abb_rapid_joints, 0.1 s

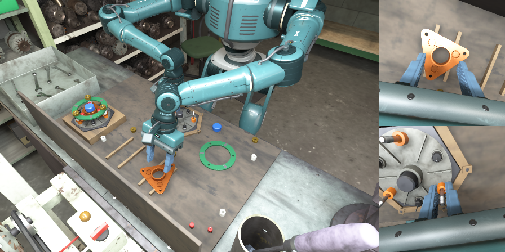R joints 81 34 -99 117 -103 81 -95, 361 -96 41, 0 -1 -100, -1 -100 1, 14. L joints 88 6 -100 56 -99 68 -131, 626 24 82, 29 -3 -96, -8 -100 0, 55. Torso joints 369. Base. Camera 932 313 650, -60 -36 -71, -52 86 0
T_ROB_R: MoveAbsJ [81.3,34.2,-99.1,117.2,-102.7,81.4,-95.0], vmax, fine, tool0;
T_ROB_R: g_MoveTo 14.0;
T_ROB_L: MoveAbsJ [88.1,6.3,-100.3,56.5,-98.6,68.3,-130.8], vmax, fine, tool0;
T_ROB_L: g_MoveTo 54.5;
Set_torso [368.8];
Set_base [0.0,0.0,0.0];

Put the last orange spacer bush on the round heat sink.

T_ROB_R: MoveAbsJ [81.2,34.3,-99.2,117.2,-102.8,81.3,-95.1], vmax, fine, tool0;
T_ROB_R: g_MoveTo 0.0;
Set_base [-0.2,0.0,0.0];
